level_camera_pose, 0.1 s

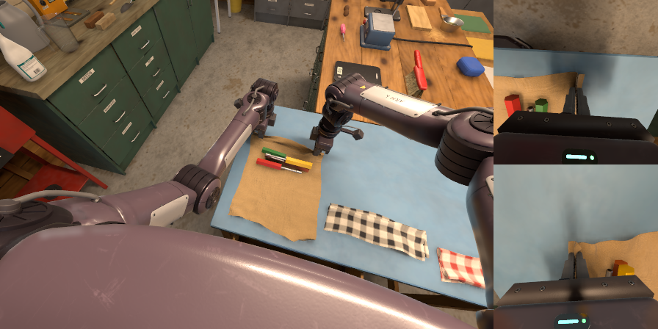R 260 621 428, 1 100 2, -30 3 -95, 3. L 57 619 509, 1 100 2, 31 -2 95, 3. Base. Camera 1516, 0 86 51, 100 0 0
R565655357501600502470503405003 L514655377501600502531498595003 B500500500

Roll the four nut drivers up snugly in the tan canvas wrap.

R565652356502600508470508405006 L513652376503600508531492595000
